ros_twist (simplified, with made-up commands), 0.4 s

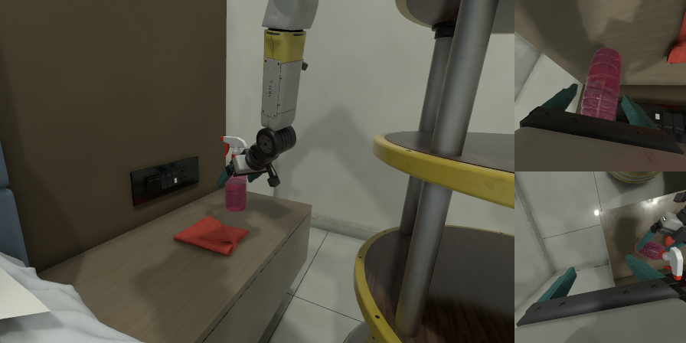R 634 -409 296, 0 0 -100, 0 100 0, 110. L 690 -202 100, 68 -40 -62, 50 86 0, 99. Camera 267 475 345, 44 -86 -26, -88 -46 4

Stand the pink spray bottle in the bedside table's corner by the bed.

right_twist: {linear: {x: 0.000, y: 0.000, z: 0.000}, angular: {x: 0.00, y: 0.00, z: 0.00}}
right_gripper: {position: 0.110}
left_twist: {linear: {x: 0.022, y: -0.013, z: -0.020}, angular: {x: 0.01, y: 0.01, z: 0.00}}
left_gripper: {position: 0.094}
